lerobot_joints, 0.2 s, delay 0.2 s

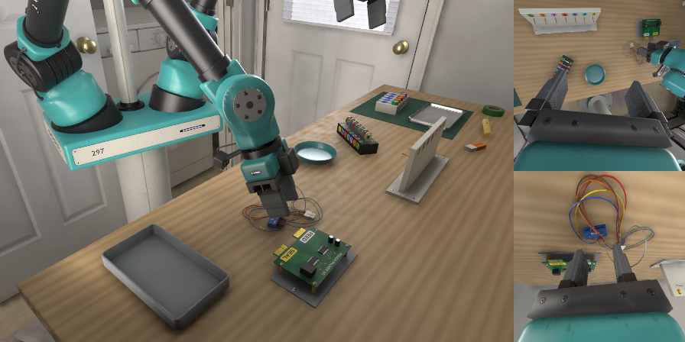R joints -20 51 103 -55 16 -143, 699 8 49, 34 21 -92, -52 85 1, 41. L joints -4 9 110 -15 35 -172, 572 317 323, 46 -20 -87, -8 -98 18, 94. Camera 1057 -341 406, -67 54 -51, 61 79 3
{"right_j1.pos": -19.8, "right_j2.pos": 51.2, "right_j3.pos": 102.9, "right_j4.pos": -54.7, "right_j5.pos": 16.0, "right_j6.pos": -143.2, "right_grip.pos": 44, "left_j1.pos": -4.2, "left_j2.pos": 8.5, "left_j3.pos": 110.5, "left_j4.pos": -14.5, "left_j5.pos": 34.8, "left_j6.pos": -172.5, "left_grip.pos": 100}

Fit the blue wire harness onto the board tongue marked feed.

{"right_j1.pos": -17.9, "right_j2.pos": 53.2, "right_j3.pos": 104.5, "right_j4.pos": -66.2, "right_j5.pos": 13.6, "right_j6.pos": -133.0, "right_grip.pos": 44, "left_j1.pos": -4.2, "left_j2.pos": 8.5, "left_j3.pos": 110.5, "left_j4.pos": -14.5, "left_j5.pos": 34.8, "left_j6.pos": -172.4, "left_grip.pos": 100}
